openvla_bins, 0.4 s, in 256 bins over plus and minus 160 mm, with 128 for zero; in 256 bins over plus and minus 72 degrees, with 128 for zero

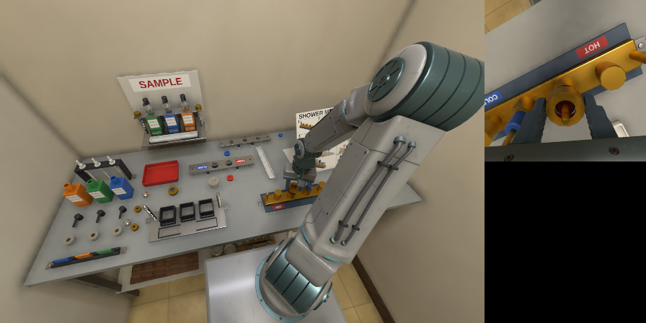R 212 105 761, 0 66 75, -98 -13 12, 43. Base. Head -12 49. Camera 736, 0 -66 -75

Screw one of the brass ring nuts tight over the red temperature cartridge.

128 137 138 128 128 128 77 128 128 128 128 128
